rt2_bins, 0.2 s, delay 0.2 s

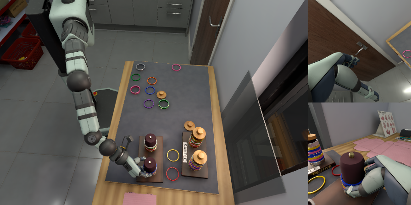R 329 -816 80, 74 9 -67, 13 -99 1, 36, tips 13 6 104, 13 72 106, 6 37 53, -9 36 47. L 499 9 432, 0 0 -100, -100 0 0, 81, tips 13 10 103, 18 -89 104, 3 -89 105, -11 -90 102. Base. Camera 312 -1023 893, 11 55 -83, 98 -18 1

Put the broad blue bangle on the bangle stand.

0 128 128 127 128 128 128 137 128 122 128 128 132 128 128 128 128 128 128 128 128 128 128 128 128 128 0 128 128 128 128 128 128 128 128 128 128 128 128 128 128 128
